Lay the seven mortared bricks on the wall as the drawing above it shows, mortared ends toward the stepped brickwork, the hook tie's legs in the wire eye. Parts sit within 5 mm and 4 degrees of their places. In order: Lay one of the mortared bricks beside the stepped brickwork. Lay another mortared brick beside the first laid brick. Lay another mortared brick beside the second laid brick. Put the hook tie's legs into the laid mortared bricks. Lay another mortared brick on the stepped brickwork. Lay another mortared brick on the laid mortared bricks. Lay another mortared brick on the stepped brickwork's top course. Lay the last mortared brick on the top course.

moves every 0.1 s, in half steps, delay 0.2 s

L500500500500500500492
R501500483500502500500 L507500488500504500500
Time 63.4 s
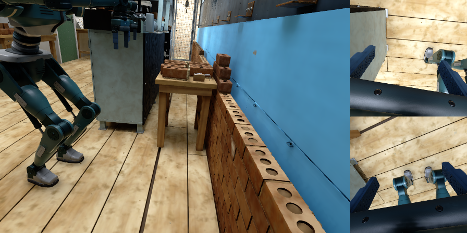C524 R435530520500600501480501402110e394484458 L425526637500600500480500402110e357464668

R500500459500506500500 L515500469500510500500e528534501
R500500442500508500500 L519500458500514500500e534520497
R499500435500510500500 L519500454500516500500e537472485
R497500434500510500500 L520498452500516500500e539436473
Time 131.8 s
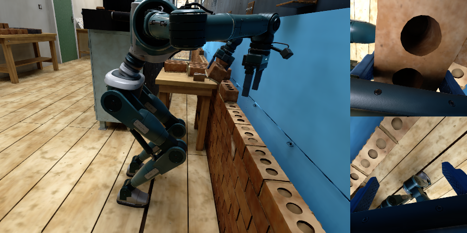C524 R570549419500600500442500419110e508502378 L566559558458591503591542495085e547507618

hold
L501486498501500503500
L499490491
L498500480498500504500
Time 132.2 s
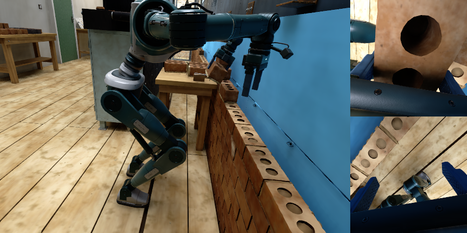C524 R570549419500600500442500419110e508502378 L565559558458591503591542495085e547507618

L497512466
L495520455
L494528446e526514463
L494534437e526522459
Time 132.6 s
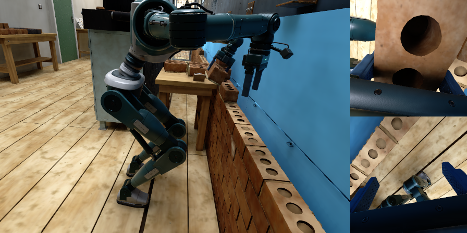C524 R570549419500600500442500419110e508502378 L565563553457590502590543494085e550510613

L493538432e526526452
L492540430e527526446
L495540429e526524442
L499542428e523526438
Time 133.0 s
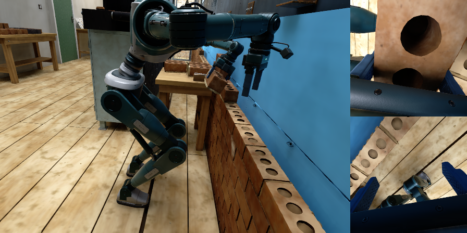C524 R570548419500600500442500419110e508502378 L563573539457590502590543495085e555516603

L518536440e520520441
L547528461500498500500e517514444
L570516482e513506453
L578504495499500497500e510498465
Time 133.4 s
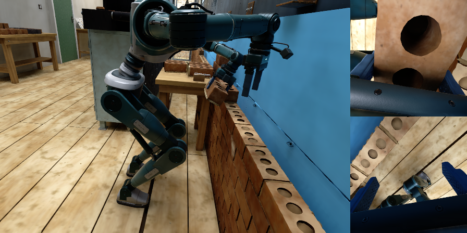C524 R570549419500600500442500419110e508502378 L565585525456590502590544495085e560522590

L576502504499500487500e509492478
L578502504500500474500e506486490
L576502504499500465500e505482498
L572500504498500462500e504482506
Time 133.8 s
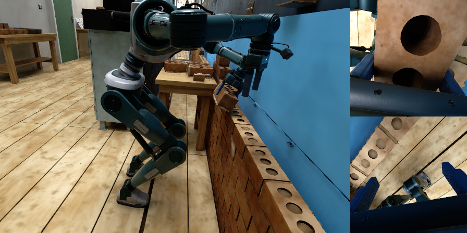C524 R570549419500600500442500419110e508502378 L581590524463593501593537495085e561522584

L558498507497500464500e500488515
L538496512499500471500e499490519
L520494510498500478500e494494524
L507492509498500484500e496496520
